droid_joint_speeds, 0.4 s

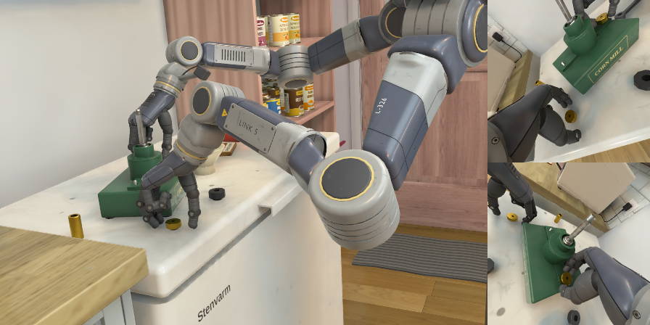R joints 21 73 -68 64 73 -66 -14, 627 -46 928, -1 0 -100, 65 76 0, 25, tips 15 26 124, 23 67 125, 6 66 125, -10 40 66, -21 39 59. L joints 51 55 -80 101 37 -73 32, 530 168 867, 0 0 -100, -98 19 0, 55, tips 15 -12 125, 23 -81 125, 6 -82 125, -10 -40 66, -21 -39 60. Torso joints 543. Base. Camera 240 1001 1208, 18 -95 -27, -98 -16 -8

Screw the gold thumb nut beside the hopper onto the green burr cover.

[-0.01, 0.00, 0.03, -0.05, 0.07, -0.03, -0.16, 0.78, 0.001, 0.003, -0.001, 0.001, -0.003, 0.000, 0.000, -0.006, 0.000, 0.000, 0.000, 0.000, 0.000, 0.000, 0.000, 0.00, 0.00, 0.00, 0.01, 0.00, 0.00, 0.00, 0.43, 0.000, 0.000, 0.000, 0.000, 0.000, 0.000, 0.000, 0.000, 0.000, 0.000, 0.000, 0.000, 0.000, 0.000, 0.000, 0.000, 0.000, 0.000, 0.000]
